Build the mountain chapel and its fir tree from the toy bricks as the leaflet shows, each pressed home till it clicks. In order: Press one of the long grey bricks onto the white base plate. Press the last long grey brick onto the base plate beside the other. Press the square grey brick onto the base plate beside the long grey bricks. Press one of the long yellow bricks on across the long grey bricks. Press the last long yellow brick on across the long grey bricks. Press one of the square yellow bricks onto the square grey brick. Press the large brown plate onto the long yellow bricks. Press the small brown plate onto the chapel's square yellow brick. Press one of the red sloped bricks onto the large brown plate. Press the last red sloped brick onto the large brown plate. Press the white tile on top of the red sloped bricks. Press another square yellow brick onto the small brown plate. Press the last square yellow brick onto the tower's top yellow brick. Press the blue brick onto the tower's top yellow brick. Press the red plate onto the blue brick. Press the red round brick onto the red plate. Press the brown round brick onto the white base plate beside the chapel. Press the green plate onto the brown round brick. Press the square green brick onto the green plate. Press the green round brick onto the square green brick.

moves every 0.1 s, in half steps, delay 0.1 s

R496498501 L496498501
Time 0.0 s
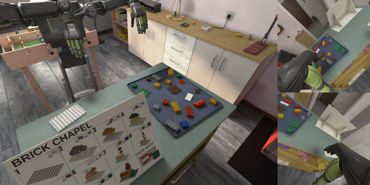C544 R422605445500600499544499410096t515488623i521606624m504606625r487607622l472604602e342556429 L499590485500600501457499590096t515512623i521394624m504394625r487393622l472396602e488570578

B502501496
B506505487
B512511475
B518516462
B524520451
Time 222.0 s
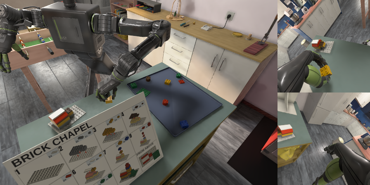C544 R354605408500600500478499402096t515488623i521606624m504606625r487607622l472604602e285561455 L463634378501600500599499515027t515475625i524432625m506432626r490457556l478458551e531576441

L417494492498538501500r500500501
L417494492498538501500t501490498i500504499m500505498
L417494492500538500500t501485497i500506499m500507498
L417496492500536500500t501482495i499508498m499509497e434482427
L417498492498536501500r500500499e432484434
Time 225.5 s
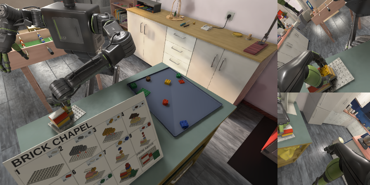C544 R354605408500600499478499402096t515488623i521606624m504606625r487607622l472604602e285561455 L414645372500600502579501438027t515474624i524433625m506433625r490457557l478459552e486574397

L502518501r500500499l500500499
L502518501501500498500i498518494l500499499
hold
hold
L503508503t501480494i499509498m500510497
L501498504t500499500i500501500m500501500l500501500
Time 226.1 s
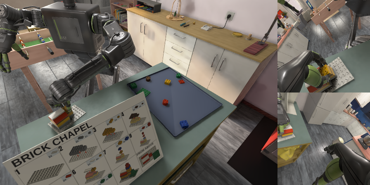C544 R354605408500600499478499402096t515488623i521606624m504606625r487607622l472604602e285561455 L414645371500600502579501439025t516473624i524433625m506433625r490457557l478458551e485575397

L501496504t500502500i500498500m500498500
L501492504t500503500i500496500m500496500
L503472503t500503500i500496500m500496500
L508452506t500500499i500499500m500500499e508472506
L534448519t500506500i500497500m500496500r500501502l501501503
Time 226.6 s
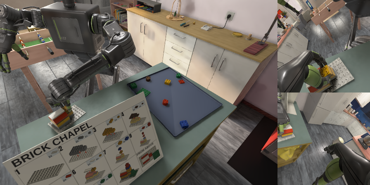C544 R354605408500600500478500402096t515488623i521606624m504606625r487607622l472604602e285561455 L414643371501600502579501438033t516477624i524429625m506429625r490457557l478459551e486574398

L564458536500498500500t500505500i500497500r500503504
L587474544500496500500r500502506l501502504
L596488548500496500500m500498500r500500504l501501505e587494559
L597498550t499500500i500499500r500500503
L595502550500498500500r500500502
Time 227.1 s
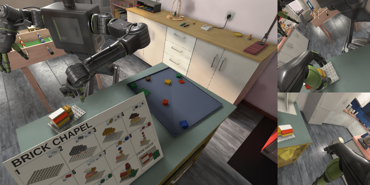C544 R354605408500600499478499402096t515488623i521606624m504606625r487607622l472604602e285561455 L432634380501600501580500440042t516482624i524425625m506426625r490460562l479461556e505569408

L595502550500496500500r500500502l500500502
L596502552r500500502
L595504550499498498500r500500502
L595504550499496498500
L595502550502496499500
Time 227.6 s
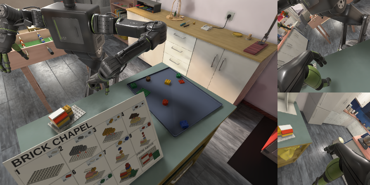C544 R354605408500600499478499402096t515488623i521606624m504606625r487607622l472604602e285561455 L458635394500600501582500442042t515482624i524425625m507425625r490460565l479461559e525574430

L595502550502496499500
L595504550
L595504550499498498500
L595504550499496498500e513534586
L595504550e507540583
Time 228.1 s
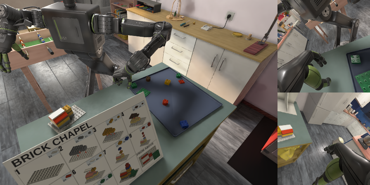C544 R354605408500600500478499402096t515488623i521606624m504606625r487607622l472604602e285561455 L485636407500600500584501445042t515482624i524425625m506425625r490460566l479461559e535583456

L596504548501498498500
L596504548501496498500
L595504550e498502559
L595504550499498498500e498482552
L596504548499496498500e499462542
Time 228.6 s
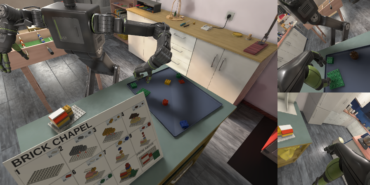C544 R354605408500600500478499402096t515488623i521606624m504606625r487607622l472604602e285561455 L512638420500600500586501448042t515482624i524425625m506425625r490460566l479461559e536590477

L596506548e499454534
L594508546499498498500e500452521
Re500498500 L591512545499498498500e498450509
L584522541501496498500e499456498
L575530537e500476492
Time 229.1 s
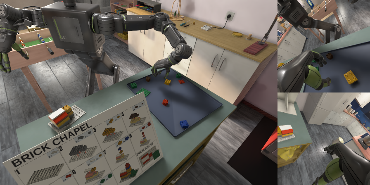C544 R354605408500600499478499402096t515488623i521606624m504606625r487607622l472604602e285561455 L538641433499600500587500451042t515482624i524425625m506425625r490460566l479461559e535578486

L551536525e502492485
L527536513e501504489
L510522506
hold
hold
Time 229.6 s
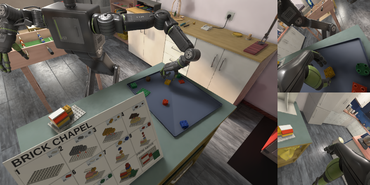C544 R354605408500600499478499402096t515488623i521606624m504606625r487607622l472604602e285561455 L551650439500600500588500452042t515482624i524425625m506425625r490460566l479461559e536576483

hold
hold
hold
L498498499
L495498497
hold
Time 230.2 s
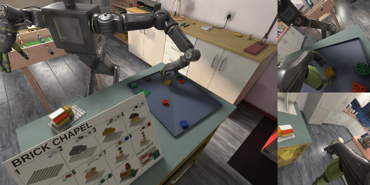C544 R354605408500600499478499402096t515488623i521606624m504606625r487607622l472604602e285561455 L551650439500600500588500452042t515482624i524425625m506425625r490460566l479461559e536576483

hold
hold
L496510501
L494522500498498501500
L494524500
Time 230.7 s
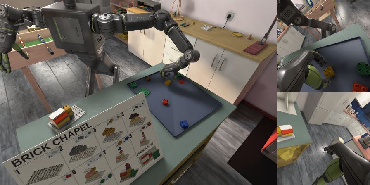C544 R354605408500600499478499402096t515488623i521606624m504606625r487607622l472604602e285561455 L550652439500600500588500452042t515482624i524425625m506425625r490460566l479461559e536576483

L496522501500500500500t500495500i500505500m500504500
L498514501
L498506501t500495500m500504500
Lt500496500i500504500m500504500
Lt500496500i500504500m500504500
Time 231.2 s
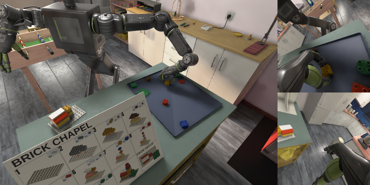C544 R354605408500600499478499402096t515488623i521606624m504606625r487607622l472604602e285561455 L549656439500600500588500452033t515477624i524430625m506429625r490460566l479461559e536577481

Lt500496500m500504500
Lt501487497i499505499m500505499r500500499l500500499
Lt503474491i498512496m499511495r500500497l501500497
Lt503470489i498514496m499513495
L498492501t502476492i498512496m499511495r500500497
L498470501i498513497m500512496r500500497l501500497
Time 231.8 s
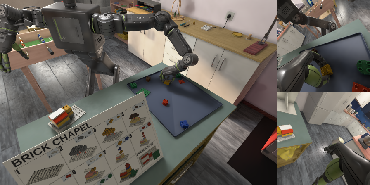C544 R354605408500600499478499402096t515488623i521606624m504606625r487607622l472604602e285561455 L549656439500600500588500452026t515473624i524432625m506432625r490460563l479461557e536577481

L494448500t502478493m500511496
L472434489t502480494i499512497m500510497r500500497
L447432475t501482495i499511497m499509497r499500497l500500498
L425446463500502500500t501484496i499509498
L410464454t501486496m500508498r500499498l500499498
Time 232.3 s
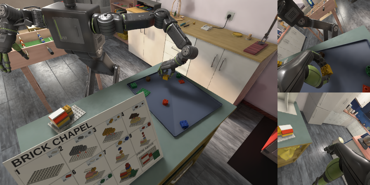C544 R354605408500600499478499402096t515488623i521606624m504606625r487607622l472604602e285561455 L544643436500600500588500452026t515473624i524432625m506432625r491460559l480461554e535575485

L403478448501504502500i499508498m500507498r500499498
L401486449t501487497i500507498m500506498l500499499
L401490451500502500500r499499499l500499499
L401490451498502501500
L401490451499502502500
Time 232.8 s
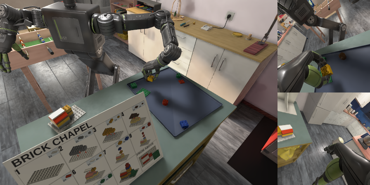C544 R354605408500600499478499402096t515488623i521606624m504606625r487607622l472604602e285561455 L518637423501600500586500450027t515474624i524433625m506432625r490459557l479460552e536575479

L401490451499502502500t501485496m500507498r500498499l500499499
L402490453500502500500
L402490453500504500500
L402490453
L401490451499502502500
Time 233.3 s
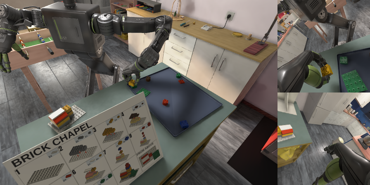C544 R354605408500600499478499402096t515488623i521606624m504606625r487607622l472604602e285561455 L491635410501600501585500447027t514474624i524433625m507432625r490457556l478458551e536578461

L401490451499502502500
L402492453498502501500
L402492453498502501500
L402490453498504501500e456506409
L402492455e448498409
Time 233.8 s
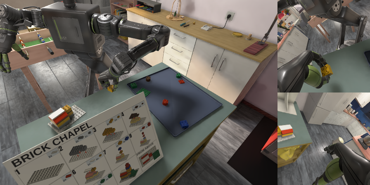C544 R354605408500600500478499402096t515488623i521606624m504606625r487607622l472604602e285561455 L464633396500600500584500445027t514474624i524433625m507432625r490457556l478458551e529582437

L402492453500502500500e440500413
L404492454501502502500
L402492455499502502500
L404496454498502501500
L406498454498504501500
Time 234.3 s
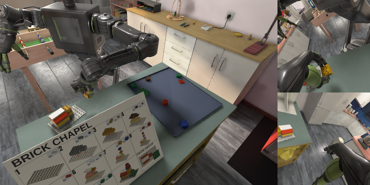C544 R354605408500600499478499402096t515488623i521606624m504606625r487607622l472604602e285561455 L437632383500600501582500443027t514474624i524433625m507432625r490457556l478458551e511583413

L412504458
L419510462498502501500e423500453
L445520474e444506470
L472526487e472512487
L491518496t502485496
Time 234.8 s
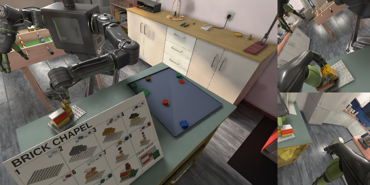C544 R353605408500600500478499402096t515488623i521606624m504606625r487607622l472604602e285561455 L414635371500600500581500441027t514474624i524433625m507432625r490457556l478458551e491585400

hold
L501498502
hold
hold
hold
L503498503
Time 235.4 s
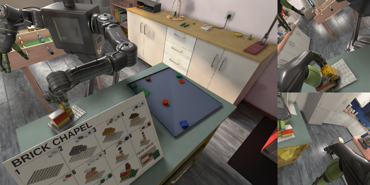C544 R354605408500600499478499402096t515488623i521606624m504606625r487607622l472604602e285561455 L413637371500600500581500441027t515474624i524432625m507432625r490457556l478458551e490586399

L504498505
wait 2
L501496502
hold
L500498500
L498502501501498502500
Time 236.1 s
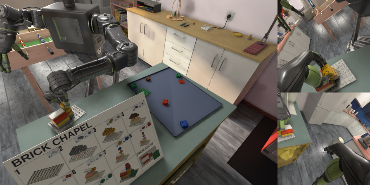C544 R354605408500600499478499402096t515488623i521606624m504606625r487607622l472604602e285561455 L413637371500600500581500441027t515474624i524432625m507432625r490457556l478458551e490586399

L498504501
L500504500
L501504502
L501506502
L501508502
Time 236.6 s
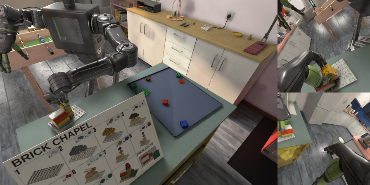C544 R354605408500600499478499402096t515488623i521606624m504606625r487607622l472604602e285561455 L413639371499600500581501442027t515474624i524432625m507432625r490457556l478458551e490587399

L501510502
L501516502t503475492i498513497m499512495r500500501l500500501
L501522502t505464485i497519494m499518492
L501524502t505463485m499518492
L501518502t505462484r500500499
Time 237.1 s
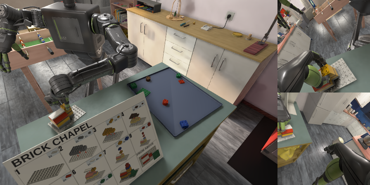C544 R354605408500600499478499402096t515488623i521606624m504606625r487607622l472604602e285561455 L413640371499600500581501442025t515474624i524433625m506433624r490457557l478458551e490588399

Lm499517493l501500499
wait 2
L501508502t502480494i499510497m500509497
L501498502t500499500i500501500m500501500l500500501
L501496502t500502500i500498500m500498500
L501492502t500504500i500496500m500496500
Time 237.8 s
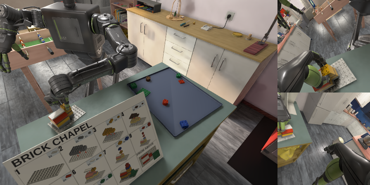C544 R354605408500600500478499402096t515488623i521606624m504606625r487607622l472604602e285561455 L413640371499600500581501442027t515474624i524433625m507432625r490457556l478458551e489588399

L501472504t500504500i500496500m500496500
L505450505500498500500t500500499i500499500m500499500
L531448506500486500500t500505500i500496500m500497500r500502503l500501501e530474512
L557460505500472500500m500497500r500502506l501503503e561476531
L574476506500466500500r500501504l501502505e572486542
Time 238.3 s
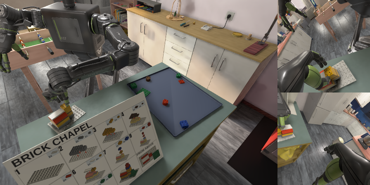C544 R353605408500600499478499402096t515488623i521606624m504606625r487607622l472604602e285561455 L415632371499600500584501446034t515478624i524429625m507428625r490458556l478459552e493584401

L581488507500464500500i500498500r500501503e575494552
L581496507500464500500r500500502e572496557
L578500505500464500500l500500502
L576502506500464500500r500500502
L576502506500464500500r500500502l500500502
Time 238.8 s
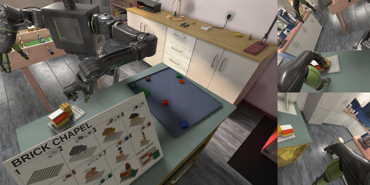C544 R354605408500600500478499402096t515488623i521606624m504606625r487607622l472604602e285561455 L437629372499600500597500477042t515482624i524425625m507425625r490459562l479461557e513582415

L578502505500462500500r500500502
L578502505500462500500r500500502l501500502
L578502503500464500500t500499500r500500502
L578502503502464499500
L577504501502464499500
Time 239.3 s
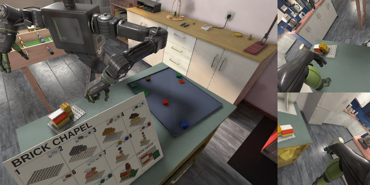C544 R354605408500600499478499402096t515488623i521606624m504606625r487607622l472604602e285561455 L459631372499600499599501512042t515482624i524425625m507425625r490459565l479461559e527582433

L577504499500464500500
L577502499499464498500
L577502499499464498500
L576502497500464500500
L576502497500462500500
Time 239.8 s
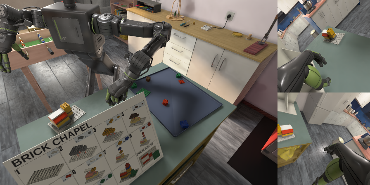C544 R354605408500600500478499402096t515488623i521606624m504606625r487607622l472604602e285561455 L480632372500600500589500546041t515482624i524425625m507425625r490459566l479461560e533580449

L576504496500462500500
L578504495499464498500
L577504493499464498500
L575504492500464500500
Re500498500 L575504492500464500500e503504520
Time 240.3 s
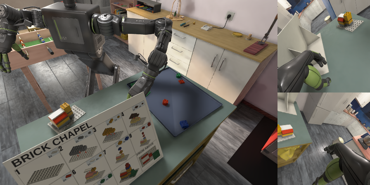C544 R354605408500600500478499402096t515488623i521606624m504606625r487607622l472604602e285561455 L502634369500600500567500574041t515481624i524425625m507425625r490459566l479461560e536579459

L576504489499464498500
L575504487499464498500
L575506487500464500500
L575504485500462500500
L575504485499462498500
